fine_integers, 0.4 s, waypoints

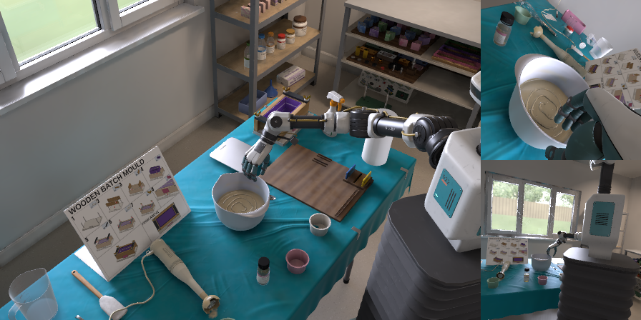R 416 -565 155, 6 4 -100, 84 54 7, 32, tips 15 21 124, 22 69 125, 4 67 125, -12 71 121, -27 71 110. Base. Camera 808 707 1434, -18 -72 -67, -97 25 0
41559,-56454,15484,14863,27278,1004,3246,1524,2063,12447,2177,6926,12536,370,6690,12476,-1190,7066,12128,-2714,7148,10965,0,0,0

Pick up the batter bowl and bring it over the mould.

42072,-54035,17107,18055,24730,1549,5202,1528,1253,12470,2123,7953,12544,370,8013,12547,-1212,8071,12158,-2707,8286,10883,0,0,0
